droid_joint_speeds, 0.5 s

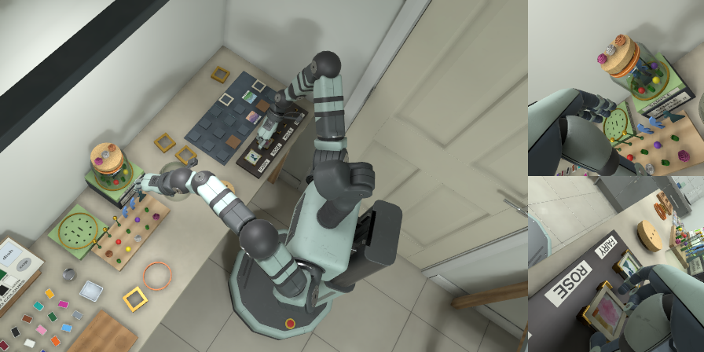R joints 152 44 -44 120 -25 -31 -120, 293 -369 25, 0 0 -100, 31 95 0, 36, tips 13 6 94, 13 72 95, 5 37 62, -8 34 55. L joints 152 -5 32 93 29 -23 7, 561 36 267, 0 0 -100, -100 0 0, 81, tips 13 10 103, 18 -89 104, 3 -89 105, -11 -90 102. Torso joints 702. Base. Camera 278 449 1526, -1 -41 -91, -95 -28 14

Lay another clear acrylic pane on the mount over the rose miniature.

[-0.13, 0.02, 0.37, -0.44, 0.04, -0.26, 0.35, 0.56, 0.000, 0.000, 0.000, 0.000, 0.000, 0.000, 0.000, 0.000, 0.000, 0.000, -0.001, 0.003, 0.00, 0.00, 0.00, -0.01, 0.00, 0.00, 0.00, 0.00, 0.000, 0.000, 0.000, 0.000, 0.000, 0.000, 0.000, 0.000, 0.000, 0.000, 0.000, 0.000, 0.000, 0.000, 0.000, 0.000]
